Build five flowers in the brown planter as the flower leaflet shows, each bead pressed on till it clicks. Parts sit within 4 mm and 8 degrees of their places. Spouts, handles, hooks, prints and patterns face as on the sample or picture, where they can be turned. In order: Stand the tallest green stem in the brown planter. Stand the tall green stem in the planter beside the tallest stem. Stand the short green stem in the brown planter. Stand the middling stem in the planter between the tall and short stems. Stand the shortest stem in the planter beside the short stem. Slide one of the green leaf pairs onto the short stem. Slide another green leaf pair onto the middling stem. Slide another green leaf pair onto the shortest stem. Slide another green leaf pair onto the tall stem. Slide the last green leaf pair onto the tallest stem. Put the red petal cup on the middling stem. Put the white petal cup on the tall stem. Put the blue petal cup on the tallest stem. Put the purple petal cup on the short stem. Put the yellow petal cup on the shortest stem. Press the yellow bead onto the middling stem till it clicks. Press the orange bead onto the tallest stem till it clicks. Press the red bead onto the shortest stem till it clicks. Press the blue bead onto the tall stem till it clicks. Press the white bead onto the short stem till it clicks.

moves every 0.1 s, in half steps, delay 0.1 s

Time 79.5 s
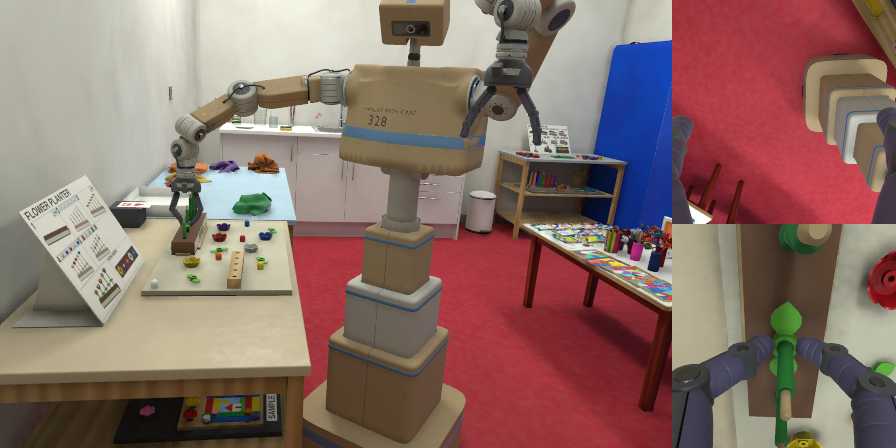C515 R383609652500600500599500515014t500485646i500516647e425509675 L585514516500600500415500553126t500575646i500426647e617446561

Rt500505498i500493497
R504494501t500502499i500498499
Rt500499500i500501500
R504492501t500497500i500503500
R506486500t500495500i500505500
R507474496t500485500i500514500
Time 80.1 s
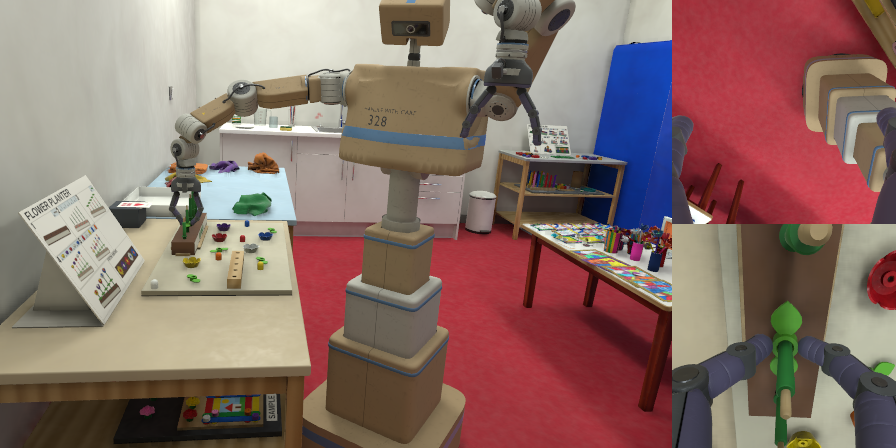C515 R383608652500600500599500515018t500483646i500518647e425509675 L585514516500600500415500553126t500575646i500426647e617446561

R511452488500496500500t500488500i500511500
R520436476500490500500
R535436457500482500500
R550448438500476500500
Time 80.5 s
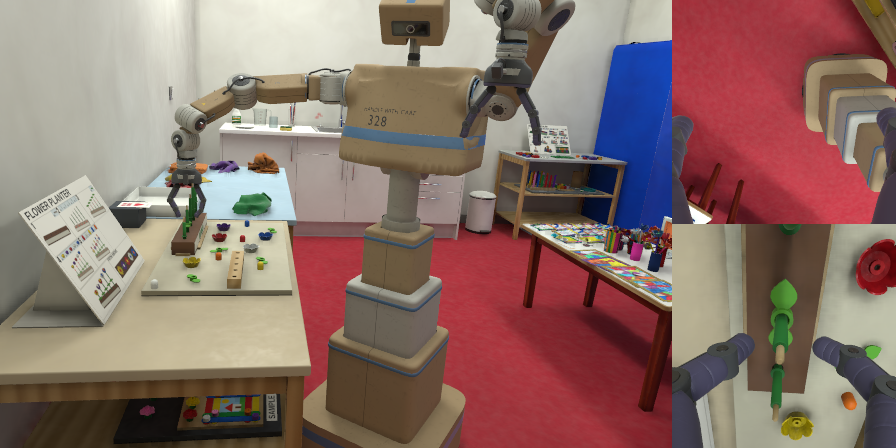C515 R385599649500600500598500518042t500470646i500529647e424502678 L585514516500600500415500553126t500575646i500426647e617446561

R565476428500470500500
R574502426500466500500
R581522430500466500500
R590534436500464498500
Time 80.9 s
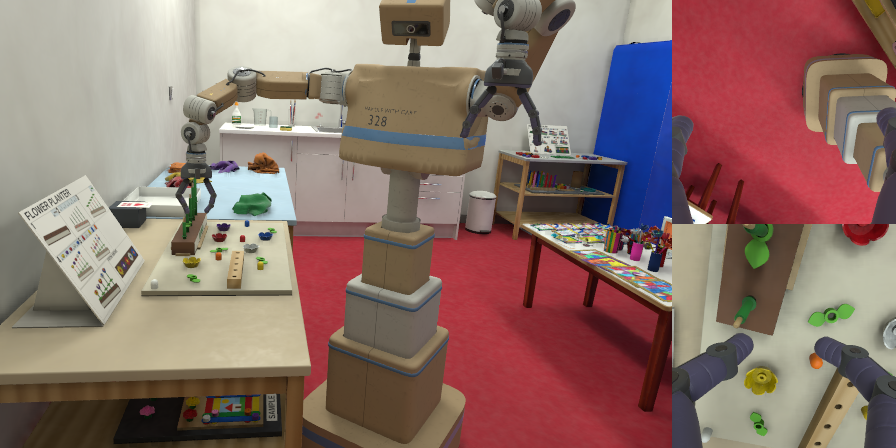C515 R397594634499600500592501539043t500470646i500530647e424498674 L585514516500600500415500553126t500575646i500426647e617446561

R595538447500466498500
R599540459498466500500e511516457
R605540468498466500500
R607540477498466500500
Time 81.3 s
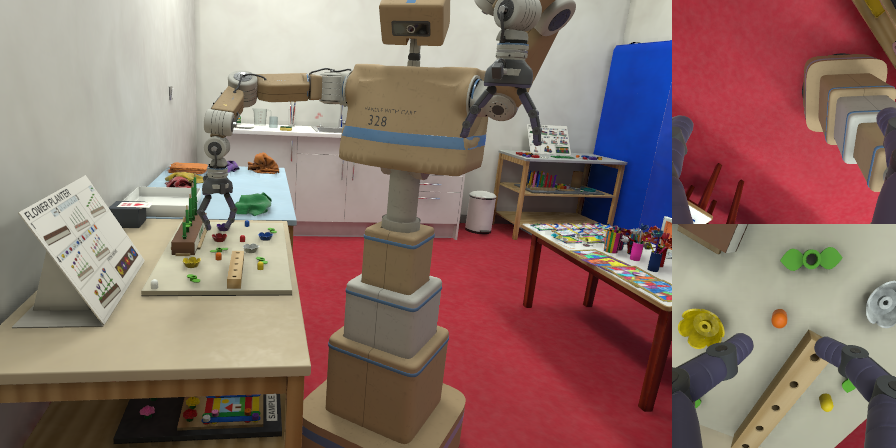C515 R418603621500600500579500562043t500470646i500530647e427501665 L585514516500600500415500553126t500575646i500426647e617446561

R606540487498466500500
R602540495500468500500
R584538500500474500500
R563532503500480498500
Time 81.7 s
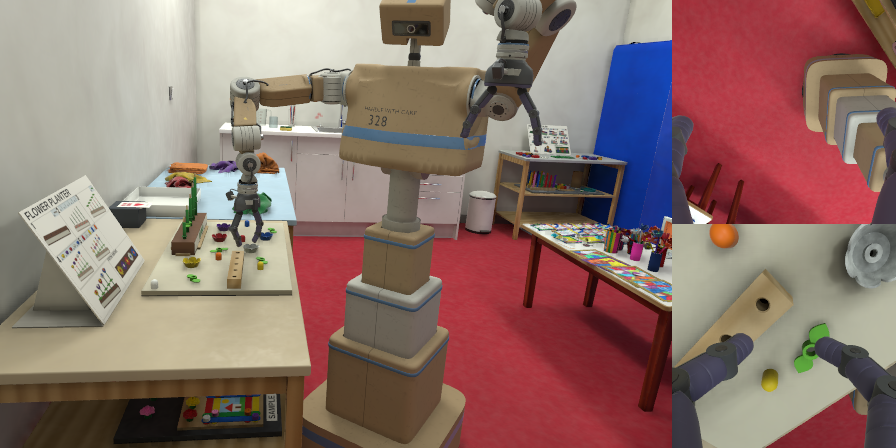C515 R440612618499600500560500580043t500470646i500530647e430507658 L585514516500600500415500553126t500575646i500426647e617446561

R536522505500488498500
R516512504
R505504503498498500500
hold
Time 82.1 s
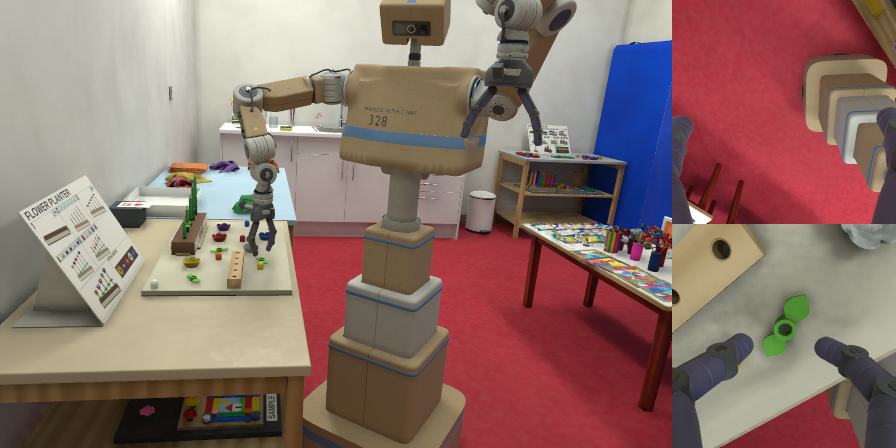C515 R450618618500600500552500585043t500470646i500530647e432511655 L585514516500600500415500553126t500575646i500426647e617446561

hold
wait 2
R500498502
R497498503
R497498503
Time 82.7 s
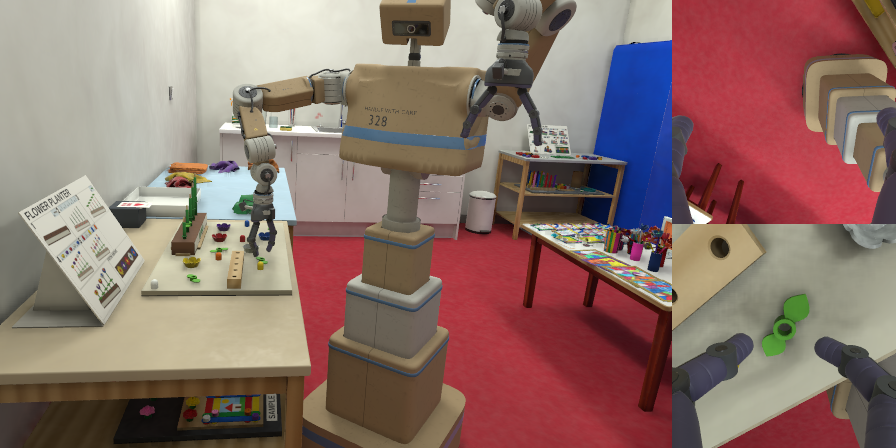C515 R449618618500600500551500586043t500470646i500530647e432511655 L585514516500600500415500553126t500575646i500426647e617446561

hold
hold
hold
R501502502t500506500i500494500
R501510502
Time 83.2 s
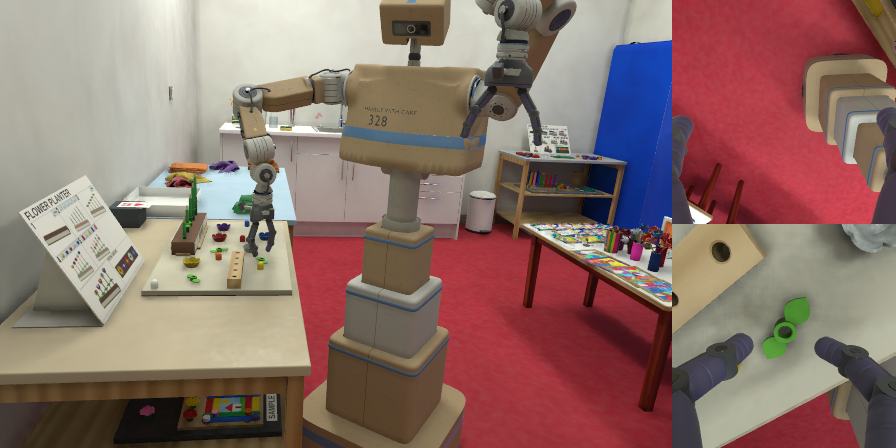C515 R449618618500600500552500586043t500470646i500530647e432511655 L585514516500600500415500553126t500575646i500426647e617446561

R501518502500502500500t500506500i500494500
R501522502t500506500i500494500
R501518502t500506500i500494500
R501512502t500506500i500494500
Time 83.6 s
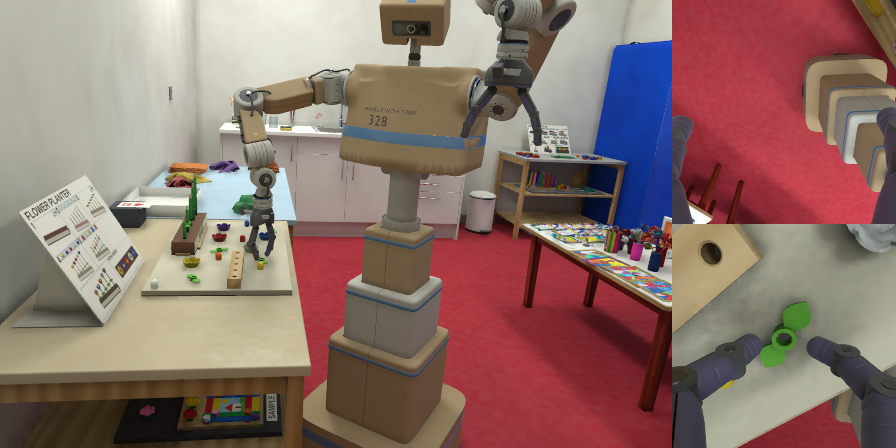C515 R449623618500600500552500585027t500478646i500522647e433515654 L585514516500600500415500553126t500575646i500426647e617446561

R501504502t500506500i500494500
Rt500506500i500494500
Rt500506500i500494500
Rt500502499i500497499
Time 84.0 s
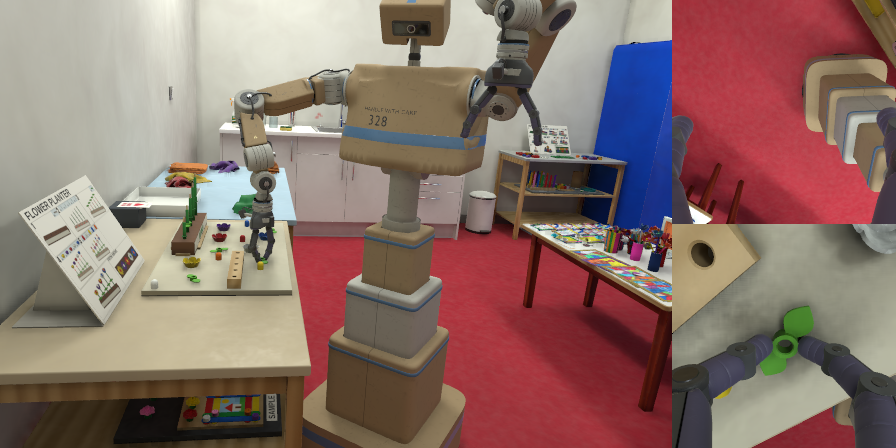C515 R449624619500600500552500585015t500485647i500517647e433515654 L585514516500600500415500553126t500575646i500426647e617446561

Rt500504498i500492497
Rt500505497i500490496
Rt500507497i500490496
hold
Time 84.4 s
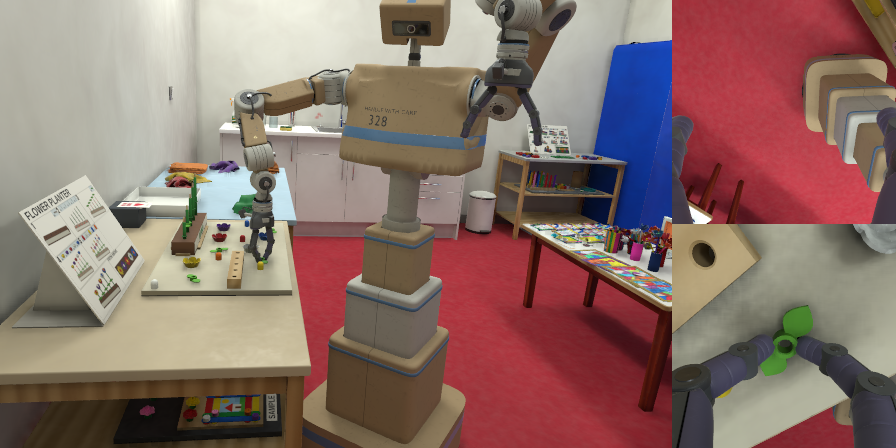C515 R449624618500600500552500585014t500485646i500516647e433515654 L585514516500600500415500553126t500575646i500426647e617446561

hold
R497490503t500506498
R492478508
R479458519500504500500
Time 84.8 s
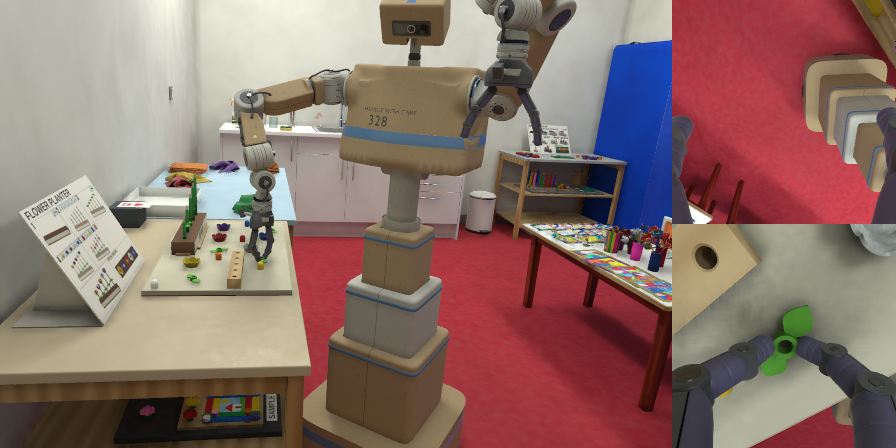C515 R448622619500600500552500585013t500486646i500515647e432514655 L585514516500600500415500553126t500575646i500426647e617446561

R463442532502508500500
R443438546502510500500
R426436556500512500500e471448567
R419440562500514500500e476454579
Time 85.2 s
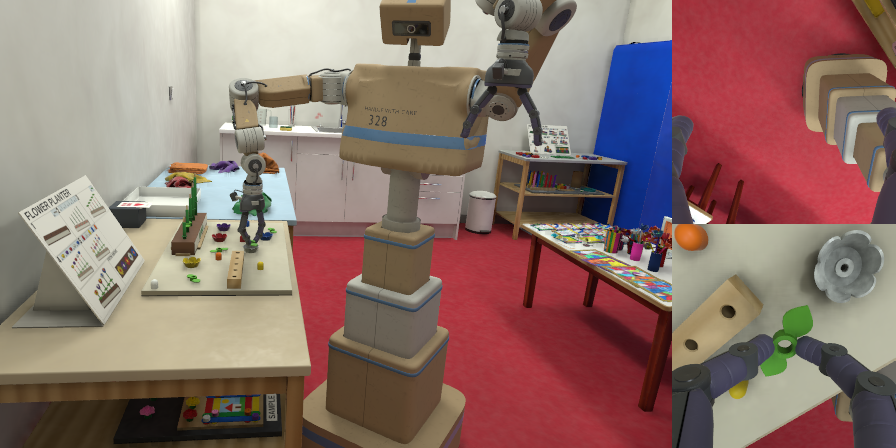C515 R436610628500600500559500581013t500486646i500515647e426504668 L585514516500600500415500553126t500575646i500426647e617446561

R418444564502514500500e485464579
R416444564502514500500e491476576
R416446564500516500500e494488573
R416446564500516500500e499486564
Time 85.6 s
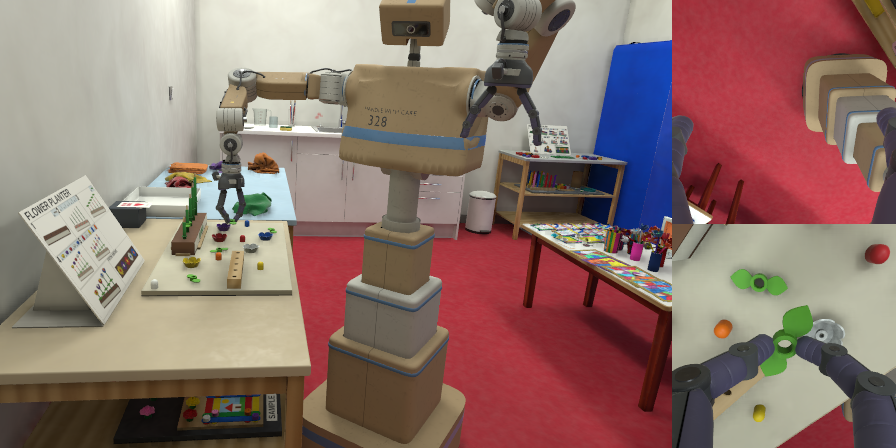C515 R417598642500600500568500574013t500486646i500515647e423498687 L585514516500600500415500553126t500575646i500426647e617446561

R416446566502514500500e502484548
R418446564501514502500e505484538
R418444564501514502500e503484528
R419452562502514500500e502486507
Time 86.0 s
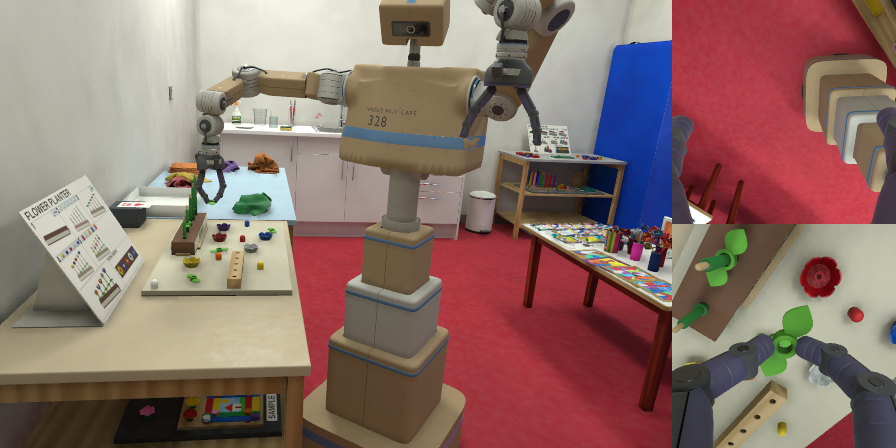C515 R401588654500600499574500567013t500486646i500515647e424496696 L585514516500600500415500553126t500575646i500426647e616446561

R421462561502514500500
R431476553501514502500
R449492539501510502500
R469502523
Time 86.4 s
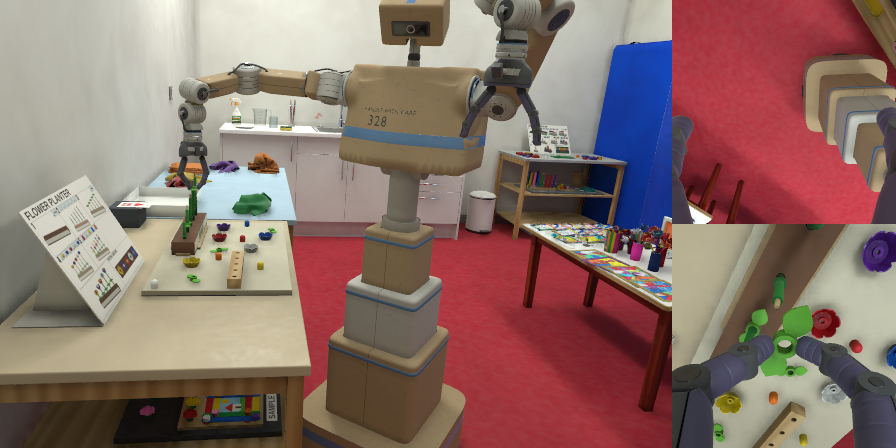C515 R383582667501600500581500558013t500486646i500515647e424494697 L585514516500600500415500553126t500575646i500426647e616446561

R487504511501502502500
hold
hold
hold
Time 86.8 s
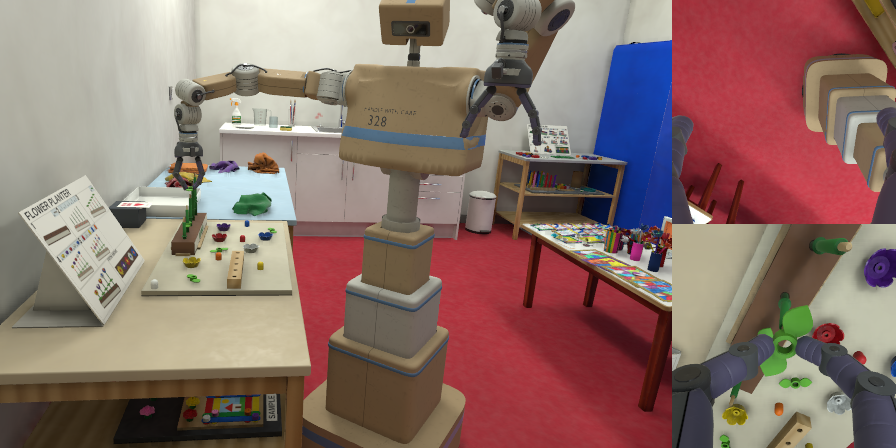C515 R381583669500600500582500558013t500486646i500515647e424494696 L585514516500600500415500553126t500575646i500426647e617446561

hold
hold
R506496500
R507496498
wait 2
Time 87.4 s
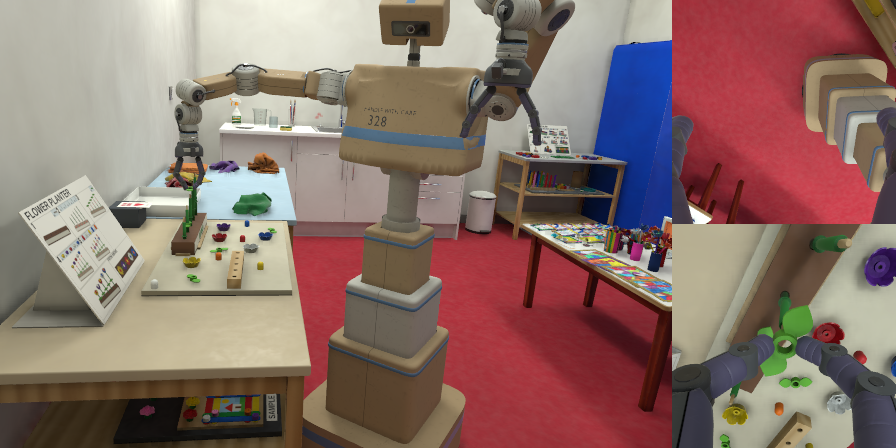C515 R381583668500600500582500558013t500486646i500515647e424494696 L585514516500600500415500553126t500575646i500426647e616446561

hold
R503498503
R503502503500502500500
R503508503500504500500
R502514500500506500500
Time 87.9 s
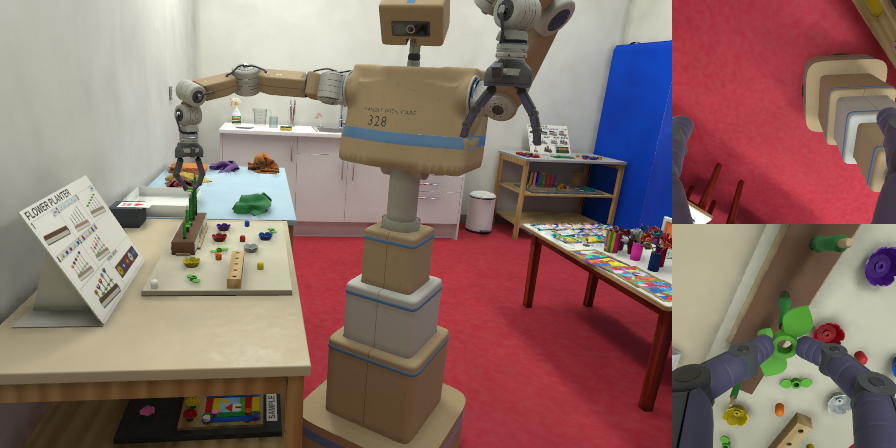C515 R381584668500600500583500556013t500486646i500515647e424495696 L585514516500600500415500553126t500575646i500426647e617446561

R502522500
R504532501
R503546503
R503558505
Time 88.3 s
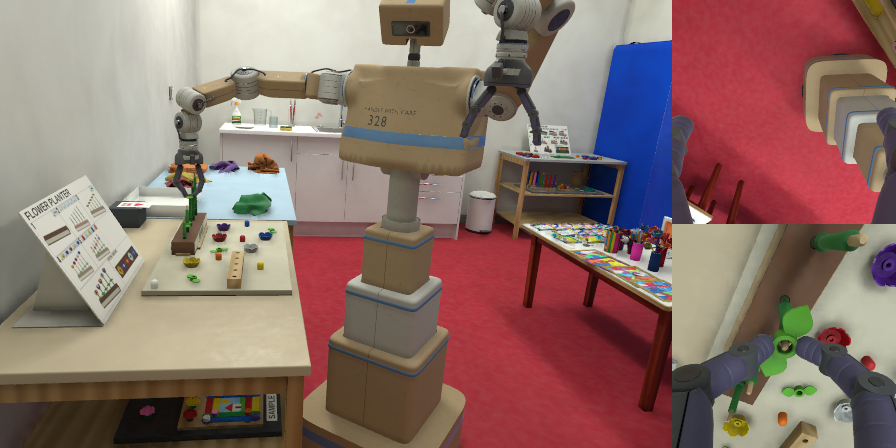C515 R381592668500600500584500555013t500486646i500515647e424498693 L585514516500600500415500553126t500575646i500426647e617446561

R501562502
R501558502
R503540503
R503518503
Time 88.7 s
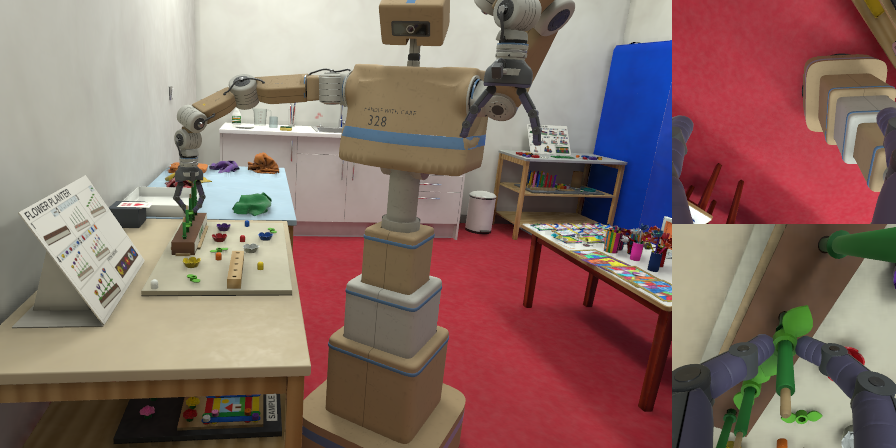C515 R381604669500600501584499555013t500486646i500515647e424504690 L585514516500600500415500553126t500575646i500426647e617446561

R504504501
hold
R504496501
hold
Rt500505499i500493498
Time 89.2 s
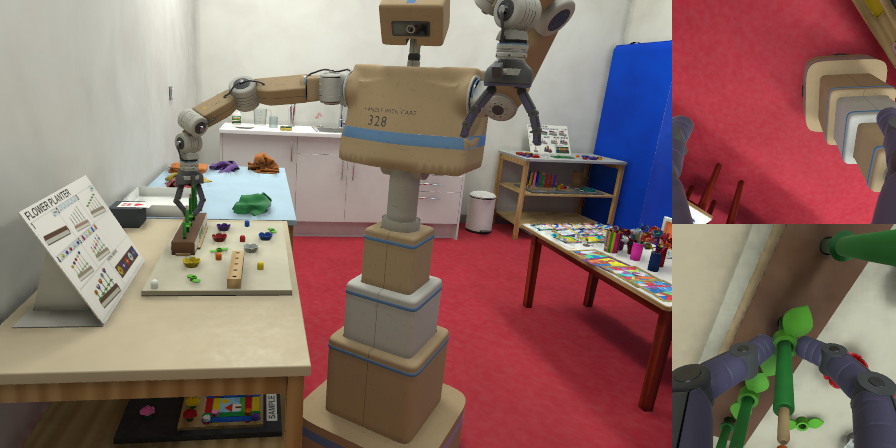C515 R381606669500600500584500555013t500486646i500515647e424506689 L585514516500600500415500553126t500575646i500426647e617446561

Rt500502499i500498499
Rt500499500i500501500
R504494501t500497500i500503500
R504492501t500495500i500505500
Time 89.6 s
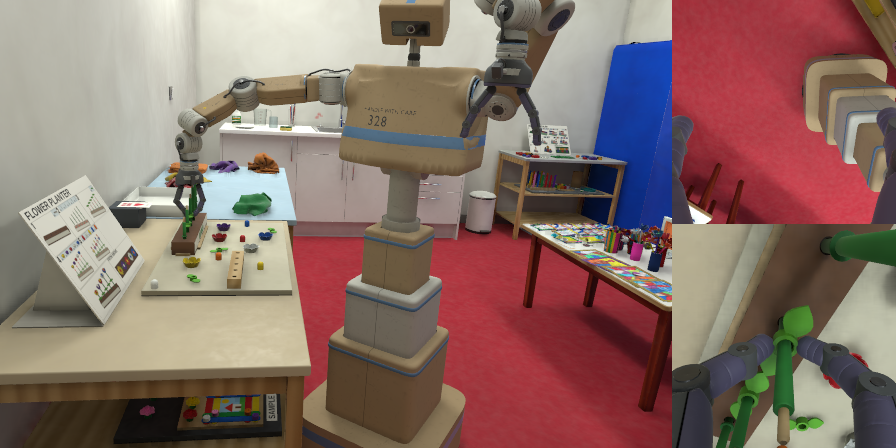C515 R381606669500600500584500555017t500484646i500517647e424506689 L585514516500600500415500553126t500575646i500426647e617446561

R504486499t500485499i500514499
R507474498t500487500i500512500
R512452493t500491500i500508500
R522436485
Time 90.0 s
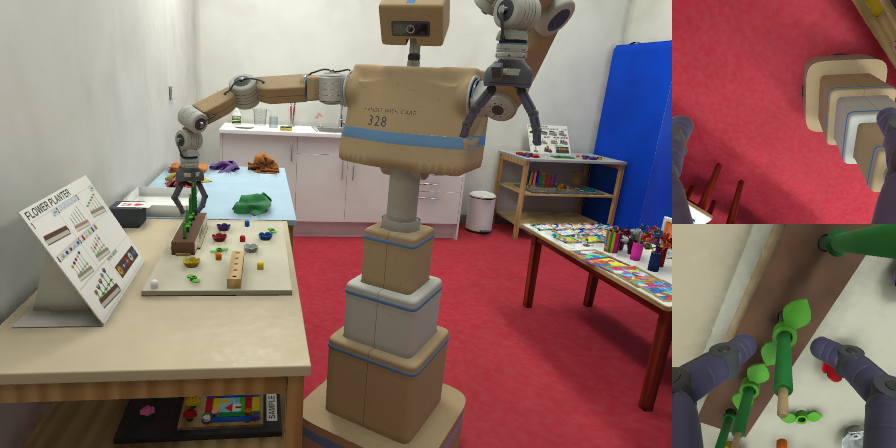C515 R382602669500600500584500555040t500471646i500528647e424504690 L585514516500600500415500553126t500575646i500426647e617446561

R540430471
R556440456
R564474448
R569512445
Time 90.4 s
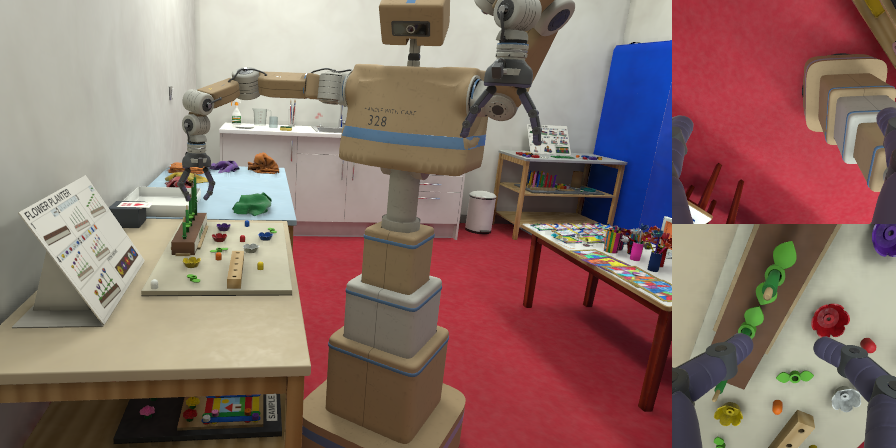C515 R392590659499600500584501555043t500470646i500529647e424497697 L585514516500600500415500553126t500575646i500426647e616446561

R562542449e494510466
R551556459
R535546474
R522528487
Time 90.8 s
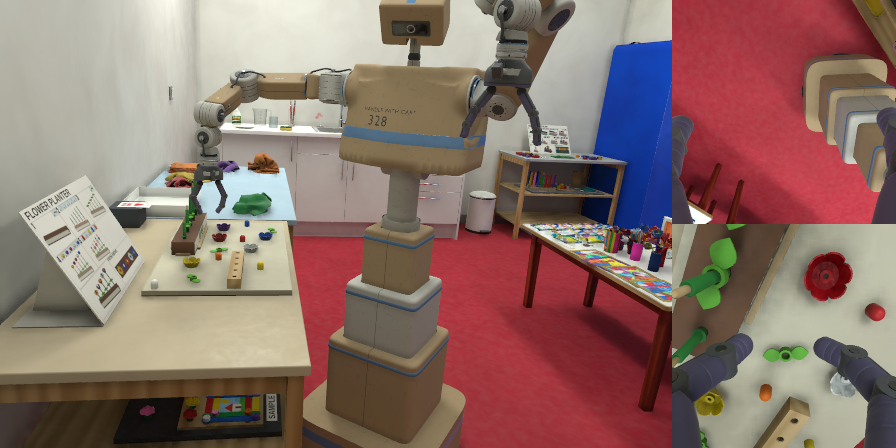C515 R403600650500600501584500555043t500470646i500529647e424500691 L585514516500600500415500553126t500575646i500426647e617446561

R512512495
hold
R502496500
hold
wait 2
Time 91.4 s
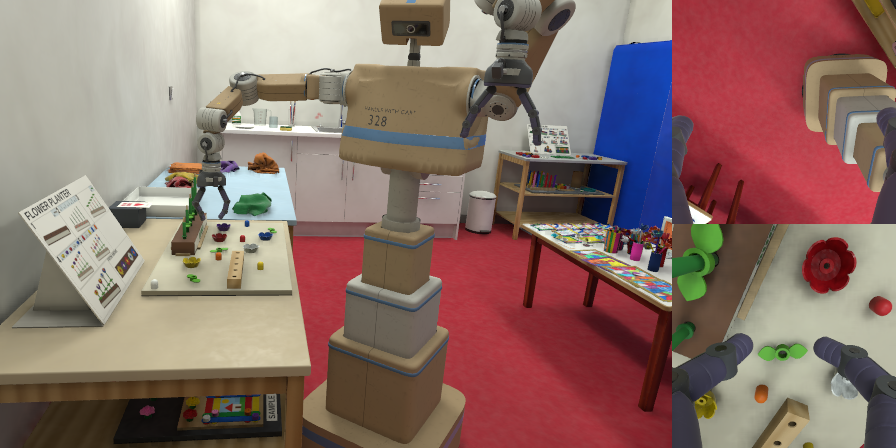C515 R404602649500600500584500555043t500470646i500529647e424501690 L585514516500600500415500553126t500575646i500426647e617446561

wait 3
B502502500
B508506500
B516513500
R503496497 B524519499
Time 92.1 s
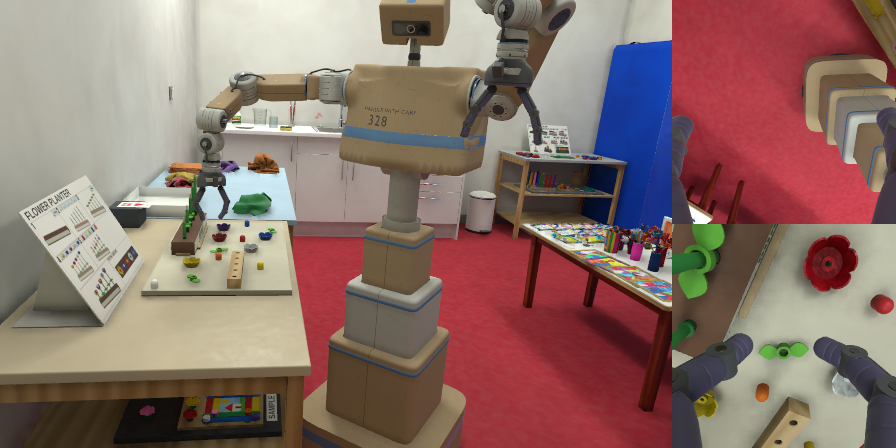C515 R404602647500600500584500555043t500470646i500529647e424501685 L585513514500600500415500553126t500575646i500426647e617446556

B530524499
B534528499
B538531499
B539532499
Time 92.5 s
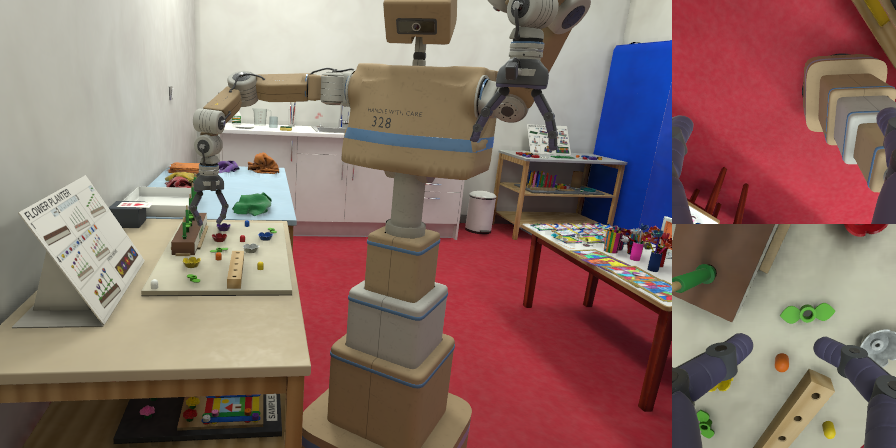C515 R406602629500600500584500555043t500470646i500529647e427501667 L587514495500600500415500553126t500575646i500426647e619446537

B538531499
B535529499
B530525499
B524519499
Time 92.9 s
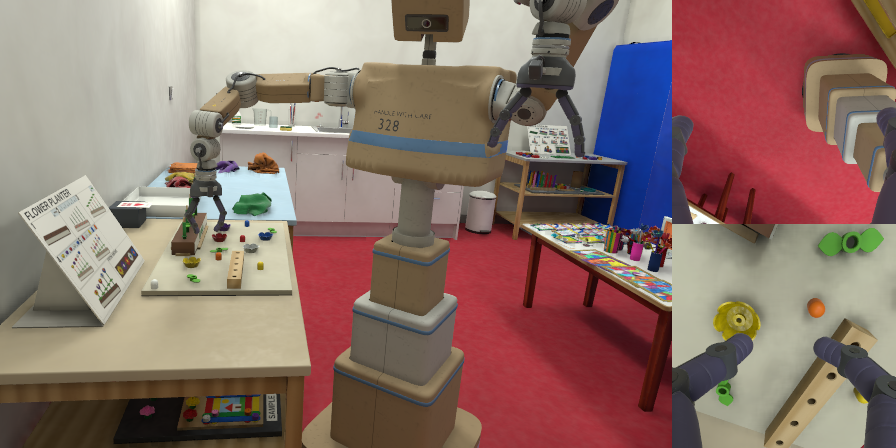C515 R409602611500600500584500554043t500470646i500529647e429501652 L589514476500600500415500553126t500575646i500426647e621446522

B517513499
B509508500
hold
hold
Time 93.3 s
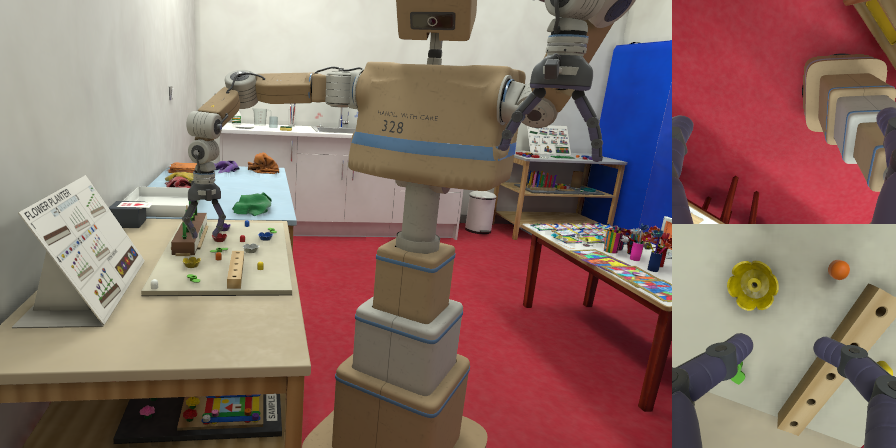C515 R410602601500600500584500554043t500470646i500529647e430501642 L590514466500600500415500553126t500575646i500426647e623445512

hold
hold
hold
hold
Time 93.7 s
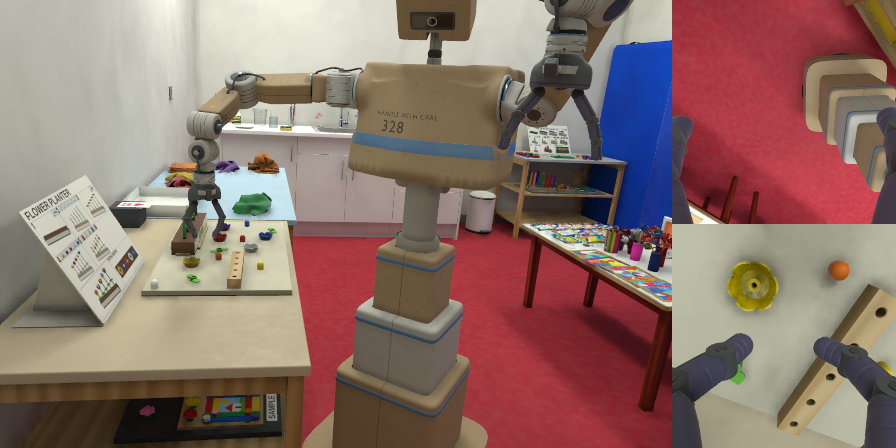C515 R410602602500600500584500554043t500470646i500529647e430501642 L590514467500600500415500553126t500575646i500426647e622446512

hold
hold
hold
R502498499
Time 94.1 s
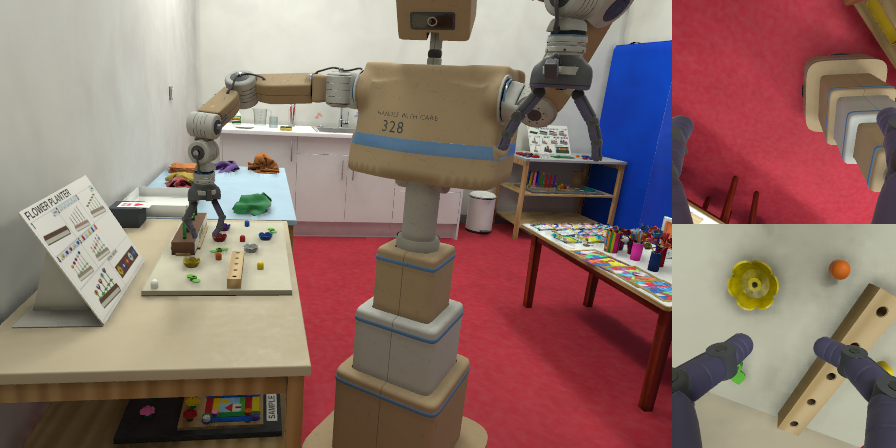C515 R410602602500600500584500554043t500470646i500529647e430501642 L590514467500600500415500553126t500575646i500426647e622446512

R502502490
R501510478500498500500
R499522454500494500500
R498532434500494500500
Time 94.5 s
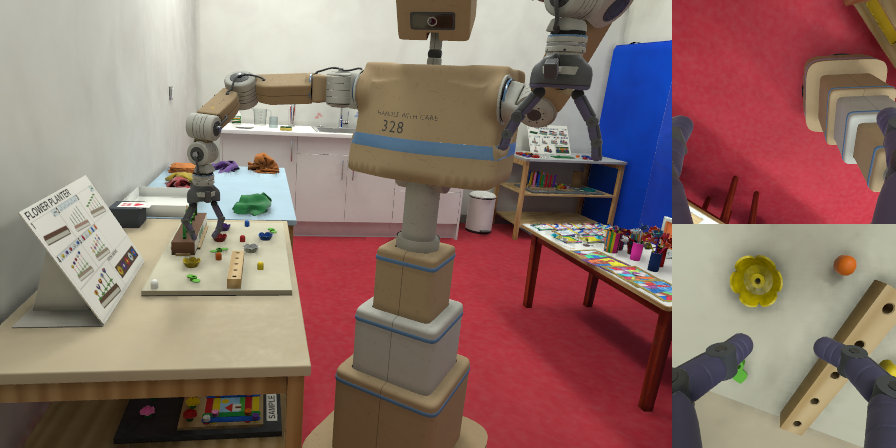C515 R410604599500600500584500555043t500470646i500529647e430502639 L590514467500600500415500553126t500575646i500426647e622446512

R497538421500492502500
R498542417500492502500
R498540434500494502500
R500532451498496501500
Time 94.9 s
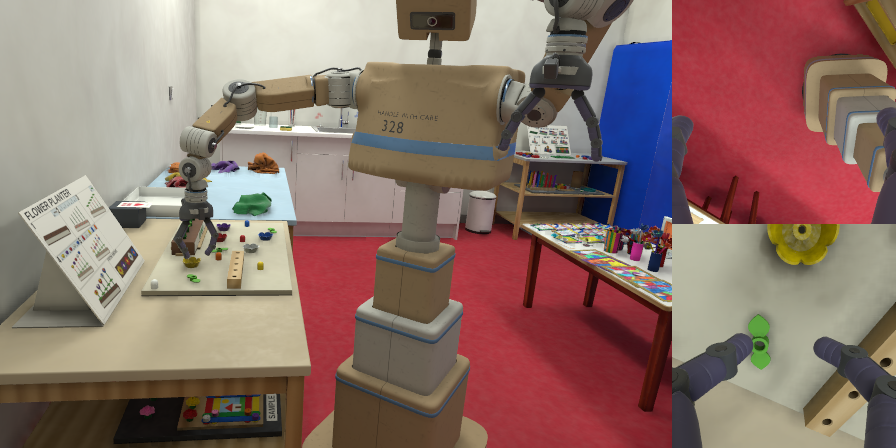C515 R409613583500600501580499559043t500470646i500529647e433509620 L590514467500600500415500553126t500575646i500426647e622446512

R500522473
R500510492
R502504500500498500500
hold
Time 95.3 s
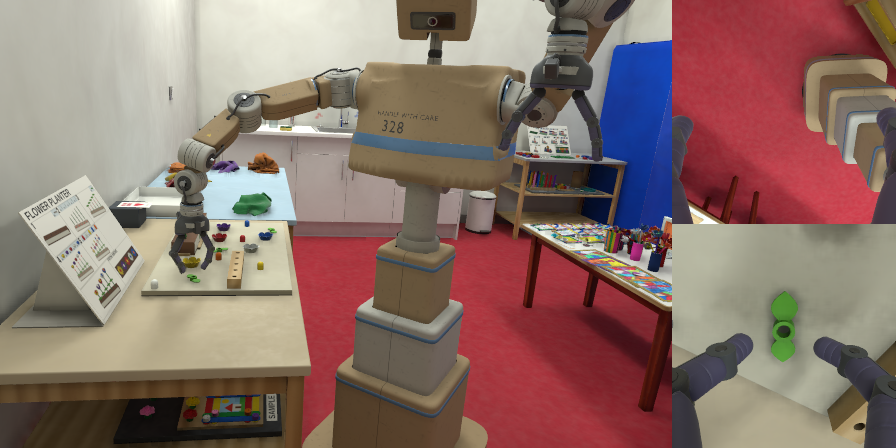C515 R408619576500600500579500561043t500470646i500529647e438516610 L590514467500600500415500553126t500575646i500426647e623446512

hold
hold
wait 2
R503496505
hold
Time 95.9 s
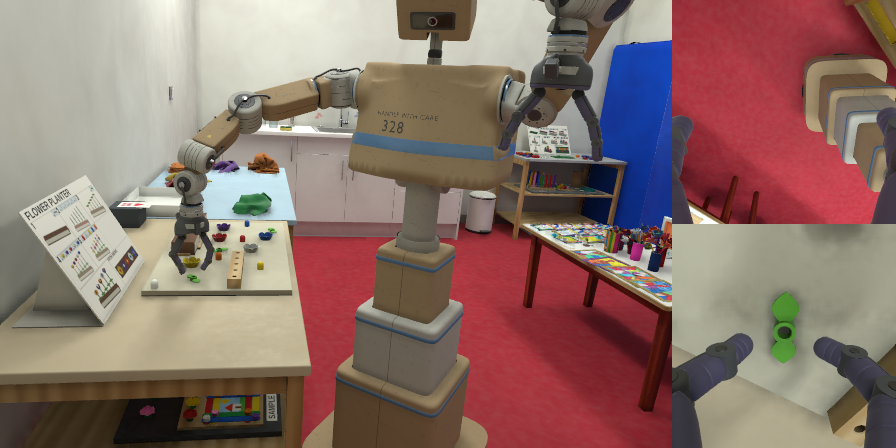C515 R408619576500600500579500562043t500470646i500529647e438516610 L590514467500600500415500553126t500575646i500426647e623446512

hold
hold
R504502501t500505500i500495500
R504508501500500502500
R503516503t500505500i500495500
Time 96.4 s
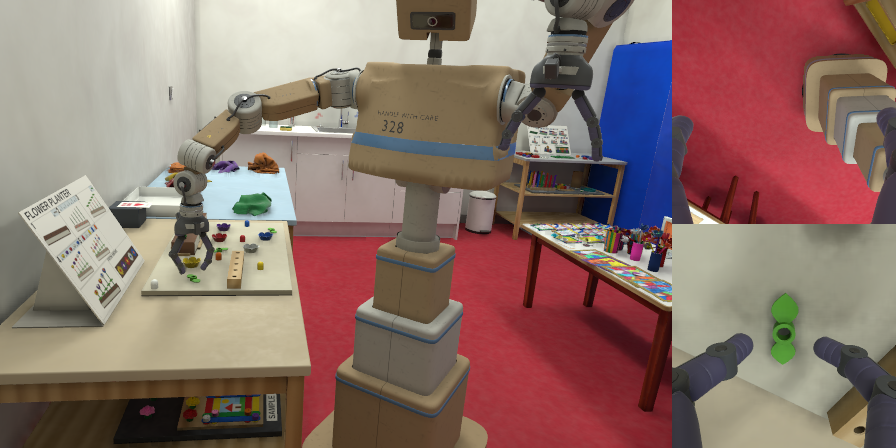C515 R408620576500600500579500562039t500472646i500527647e439517609 L590514467500600500415500553126t500575646i500426647e622446512

R503520503t500505500i500495500
R503516503t500505500i500495500
R503510503t500505500i500495500
Rt500505500i500495500
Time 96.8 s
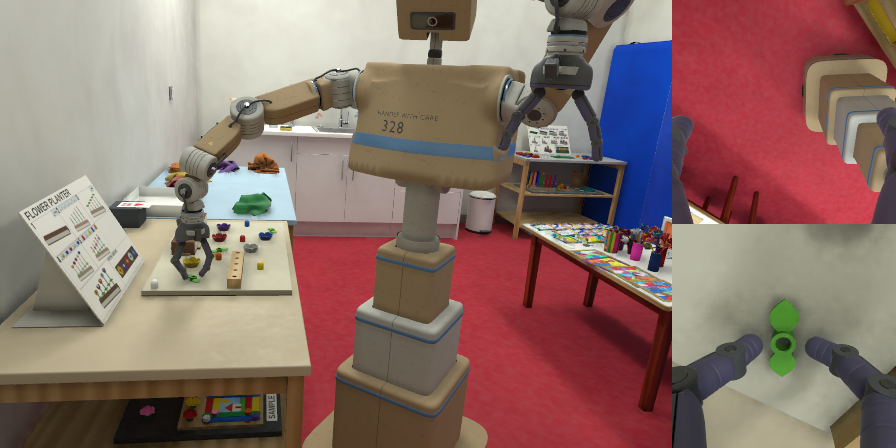C515 R408624576500600500579500562026t500478646i500521647e441520608 L590514467500600500415500553126t500575646i500426647e622446512

R503498503t500505500i500495500
Rt500505500i500495500
Rt500505500i500494500
Rt500502499i500497499
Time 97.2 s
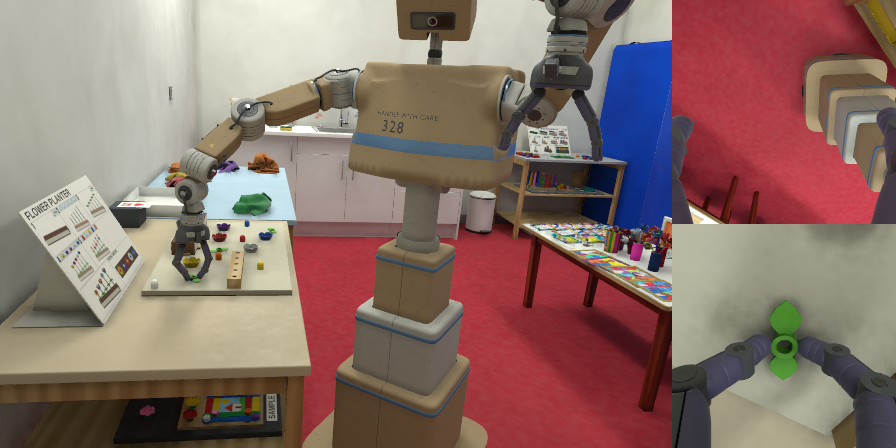C515 R408625576500600500579500562017t500484646i500517647e441520608 L590514467500600500415500553126t500575646i500426647e623446512

Rt500504498i500493497
Rt500505497i500491496
Rt500507498i500491497
R503494503
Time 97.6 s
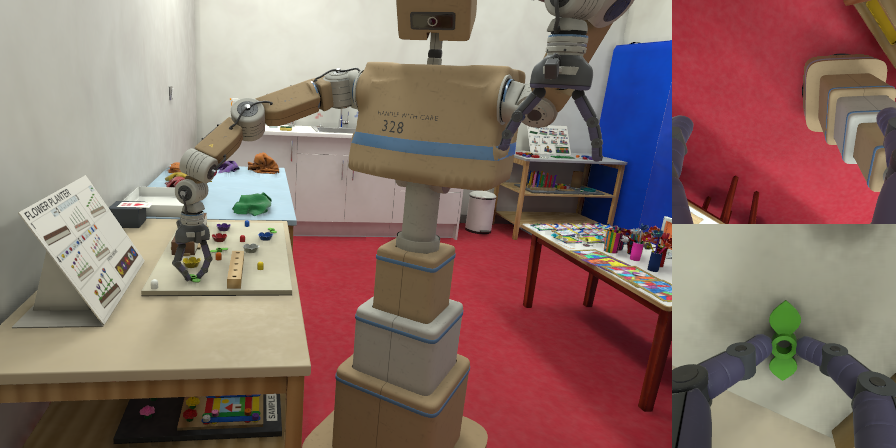C515 R408625576500600500579500562015t500484646i500515646e441520608 L590514467500600500415500553126t500575646i500426647e622446512

R502488507
R499480514500504500500t500506498i500491497
R489466534500510500500
R482452557500514500500
